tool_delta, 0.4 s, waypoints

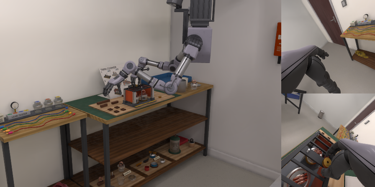R -42 714 2770, 0 100 1, -69 1 -73, 39, tips 15 20 124, 23 74 126, 5 74 125, -11 40 66, -27 38 60. L -194 570 1977, -11 99 4, 91 9 41, 96, tips 15 12 123, 26 -105 124, 5 -106 125, -16 -106 122, -40 -102 103. Base. Camera 897, 0 28 96, 100 0 0

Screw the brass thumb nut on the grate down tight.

R500499499499501420501t499499500i500500500m500501500r500500500l500500499 L500500500t500500500 B500500500
